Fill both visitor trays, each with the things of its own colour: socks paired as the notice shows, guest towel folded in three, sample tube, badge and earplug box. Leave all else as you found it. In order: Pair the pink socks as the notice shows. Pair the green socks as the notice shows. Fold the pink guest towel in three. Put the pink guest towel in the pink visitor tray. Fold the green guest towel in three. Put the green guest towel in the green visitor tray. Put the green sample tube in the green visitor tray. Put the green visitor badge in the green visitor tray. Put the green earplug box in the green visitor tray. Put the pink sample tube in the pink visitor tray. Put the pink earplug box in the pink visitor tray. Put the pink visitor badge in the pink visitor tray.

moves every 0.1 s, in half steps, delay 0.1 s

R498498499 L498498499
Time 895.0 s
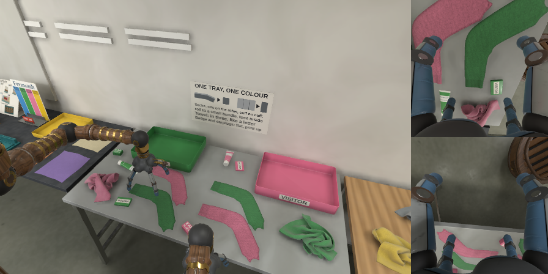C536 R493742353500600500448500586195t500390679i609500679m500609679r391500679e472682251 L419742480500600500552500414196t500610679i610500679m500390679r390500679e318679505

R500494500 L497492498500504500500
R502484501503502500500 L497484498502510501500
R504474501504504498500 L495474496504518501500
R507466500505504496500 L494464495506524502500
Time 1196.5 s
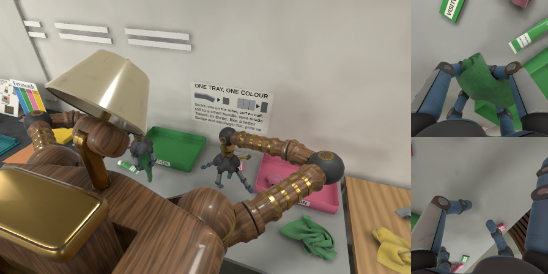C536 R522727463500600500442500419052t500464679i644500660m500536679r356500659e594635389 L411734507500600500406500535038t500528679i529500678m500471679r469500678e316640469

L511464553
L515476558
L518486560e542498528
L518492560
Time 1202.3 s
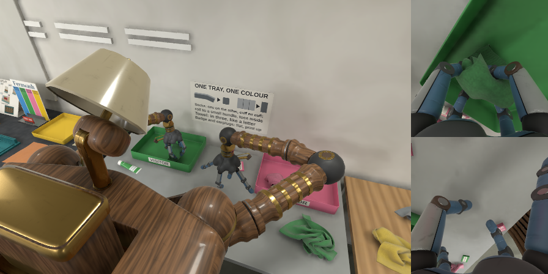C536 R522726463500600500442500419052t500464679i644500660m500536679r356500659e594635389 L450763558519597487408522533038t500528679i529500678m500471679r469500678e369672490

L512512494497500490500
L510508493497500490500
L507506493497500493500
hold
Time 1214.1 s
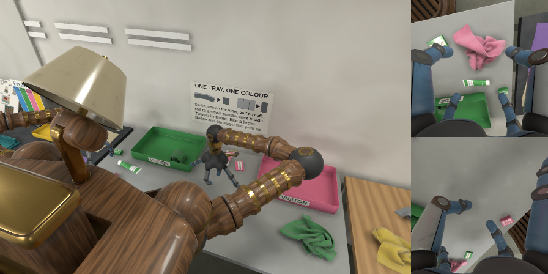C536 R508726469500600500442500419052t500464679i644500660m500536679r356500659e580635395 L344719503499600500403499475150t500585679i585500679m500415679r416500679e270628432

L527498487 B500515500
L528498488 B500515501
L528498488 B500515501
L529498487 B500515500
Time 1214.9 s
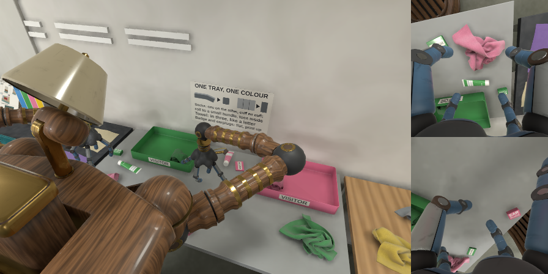C536 R495726473500600500442500419052t500464679i644500660m500536679r356500659e567635400 L343718503499600500403499475150t500585679i585500679m500415679r416500679e260627443

L532498486 B500517500
L532498486 B500517500
L532498486 B500517500
L532498486 B500517500
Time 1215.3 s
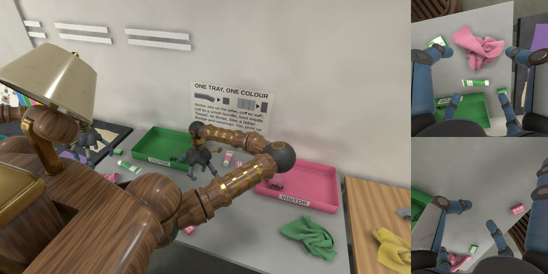C536 R487726476500600500442500419052t500464679i644500660m500536679r356500659e560635403 L343719503499600500403499475150t500585679i585500679m500415679r416500679e256626450

L532498486 B500517500
L532498486 B500517501
L532498486e518494526 B500517501
L532498486 B500517500
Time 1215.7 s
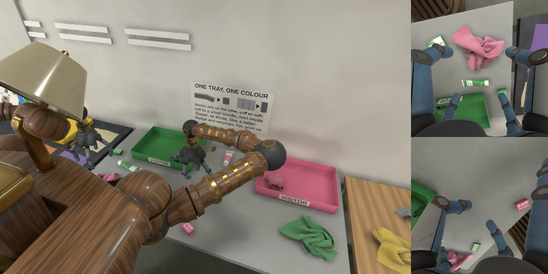C536 R480726479500600500442500419052t500464679i644500660m500536679r356500659e553635405 L342719503499600500403499475150t500585679i585500679m500415679r416500679e252626457

L532498486 B500517500
L531498488 B500516500
L531498488 B500516500
L531498485 B500516500
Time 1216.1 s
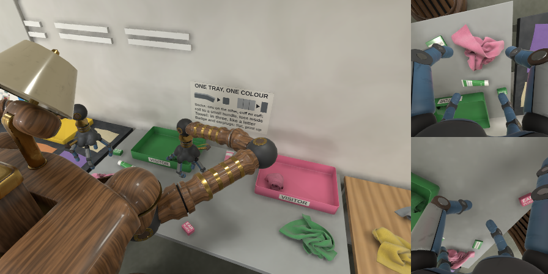C536 R473726482500600500442500419052t500464679i644500660m500536679r356500659e546635408 L342719503499600500403499475150t500585679i585500679m500415679r416500679e249625464

L529498487 B500516500
L528498488e520496524 B500516500
L528498488 B500515500
L527498487 B500515500
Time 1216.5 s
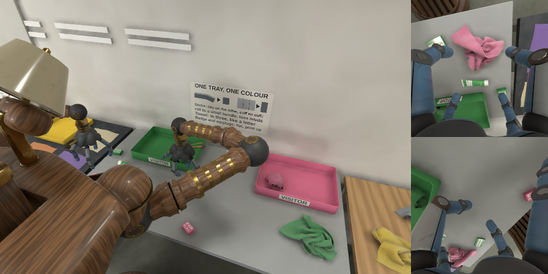C536 R466726484500600500442500419052t500464679i644500660m500536679r356500659e539635411 L342718503499600500403499475150t500585679i585500679m500415679r416500679e246625471

L527498487 B500514501
L525498489 B500514500
L525498489 B500513500
L525498489 B500513500
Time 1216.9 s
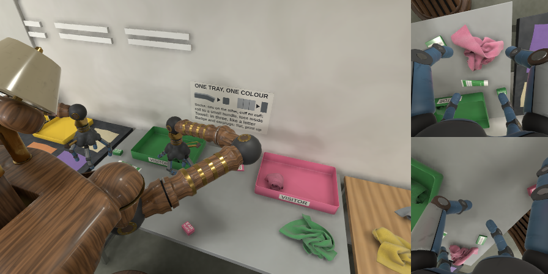C536 R461726486500600500442500419052t500464679i644500660m500536679r356500659e533635413 L342718503499600500403499475150t500585679i585500679m500415679r416500679e244625478

L523498489 B500512500
L523498489 B500512500
L521498491e522494518 B500511500
L519498491e518496516 B500510500
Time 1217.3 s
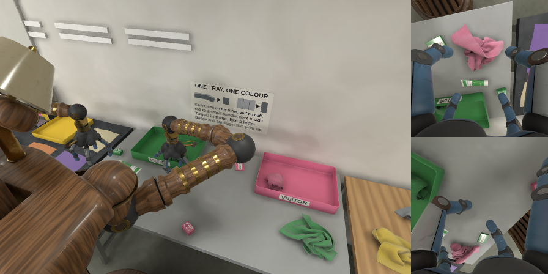C536 R455726488500600500442500419052t500464679i644500660m500536679r356500659e528635415 L342718503499600500403499475150t500585679i585500679m500415679r416500679e242625483

L517498490e518502516 B500509500
L517498490 B500509500
L516498492 B500509500
L515500493 B500508501
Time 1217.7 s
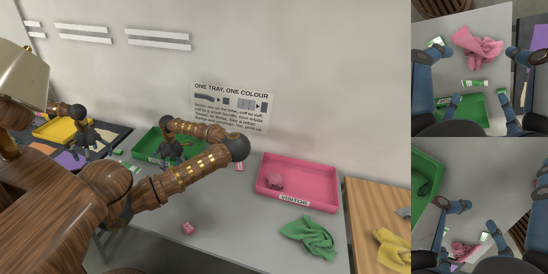C536 R452726490500600500442500419052t500464679i644500660m500536679r356500659e524635416 L342718503499600500403499475150t500585679i585500679m500415679r416500679e242624488

L512500494 B500507501
L510498493 B500506500
L510498493 B500505499
L509498494 B500504500
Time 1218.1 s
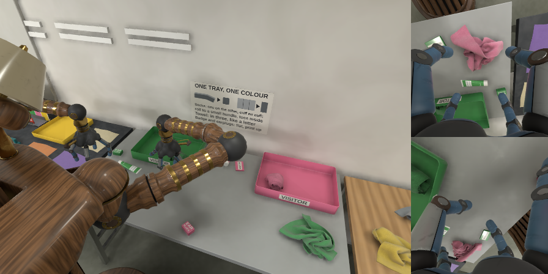C536 R449726491500600500442500418052t500464679i644500660m500536679r356500659e521635418 L341719503500600500403499475150t500585679i585500679m500415679r416500679e241624491

L508498496 B500504500
L505498496 B500503500
L504498495 B500502500
L502498497
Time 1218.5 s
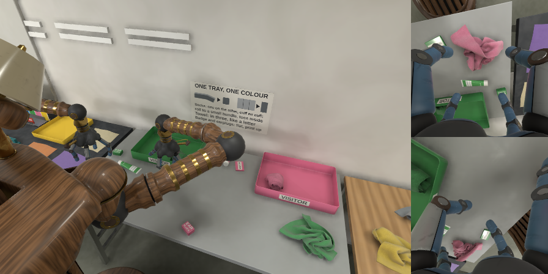C536 R447726491500600500442500419052t500464679i644500660m500536679r356500659e519635418 L341718503499600500403499475150t500585679i585500679m500415679r416500679e241624492

hold
hold
hold
hold
hold
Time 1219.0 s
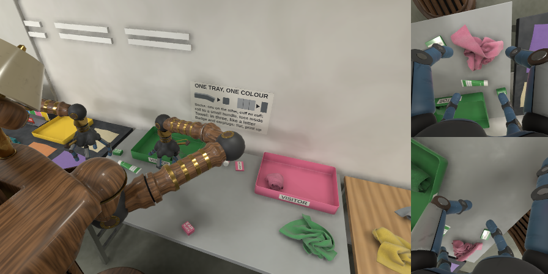C536 R447726491500600500442500419052t500464679i644500660m500536679r356500659e519635418 L341718503500600500403499475150t500585679i585500679m500415679r416500679e241624493

Lt500504501i509500500m500496501r490500500
Lt500511501i527500497m500488501r475500497
Lt500517501i542500491m500480500r454500489
Lt500520499i551500479m500480499r453500483
Li536500482m500486499r467500484
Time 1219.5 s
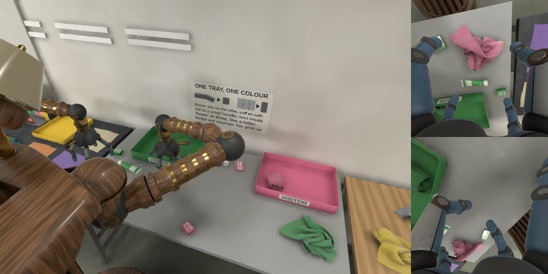C536 R447726491500600500442500419052t500464679i644500660m500536679r356500659e519635418 L341718503500600500403499475179t500598680i617500675m500400680r382500674e241624493

Lt500507499i521500487r484500489
Lt500503500i508500494r491500493
Lt500501500
Ri502500498r498500498 Lt500495500m500503500r496500497
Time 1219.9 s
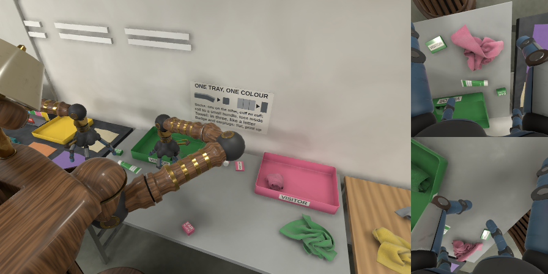C536 R447726491500600500442500419052t500464679i644500660m500536679r356500659e519635418 L341718503500600500403499475196t500610679i645500658m500390679r357500660e241624493

R494500495500506500500t500503499i501500499m500495498r499500499 L497502498500502500500t500488500m500508500
R487500491500512500500t500501500i502500498m500499500r498500498 L493504500500504500500t500488500m500511500
R479500488500518500500t500504499i502500498m500494498r499500499 L489508502500508500500t500491500m500511500
R475500487500524500500t500508497i499500501m500488496r502500502 L486510502500510500500t500494500m500511500
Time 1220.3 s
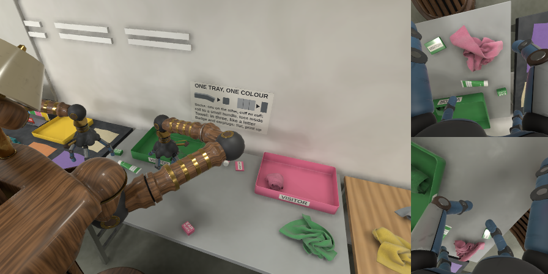C536 R445727490500600500437500422048t500466678i642500661m500534678r357500660e519635419 L340719504500600500403499477179t500598679i644500660m500400679r355500658e240625492

R472500484500526500500t500499501i505500496m500501501r496500496 L485512504500510500500t500495500m500511500
R470500483500528500500e491498516 L484512505500510500500t500495500m500511500
R467500484500528500500i504500496r495500496e490494517 L482512504500512500500t500494500m500511500
R467500484500528500500r495500496e490496517 L483512503502512501500t500493500m500511500
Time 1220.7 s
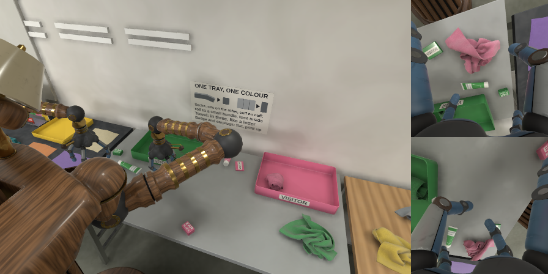C536 R439727487500600500422500437046t500466679i644500659m500532678r358500661e517634421 L337722505500600499401499486159t500591679i644500660m500413679r355500658e237627491

R468502482500530500500i502500498e491500516 L483512503503512500500t500493500m500511500
R470502483500530500500i503500497r499500499e490502517 L483512503501512498500t500493500m500511500
R468500482499528502500i503500497e490504517 L483512503500510500500t500492500m500511500
R468500482499528502500i505500496r499500499e486500519 L484512505500510500500t500492500m500511500
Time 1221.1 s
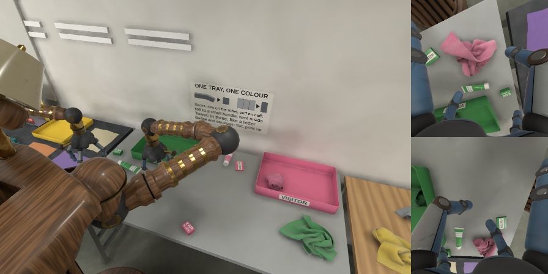C536 R432727484501600500410501457049t500465679i643500661m500534679r355500659e515633425 L333725506500600500400500495137t500582679i644500660m500426679r355500658e234630488

R470502483500528500500 L485512504500512500500t500492500m500512500
R470502483500528500500i504500496r498500498 L485512504502512501500t500492500m500512500
R470500483500528500500i501500499 L483512503502510501500t500492500m500512500
R470500483500528500500 L483512503500510500500t500490500m500513500
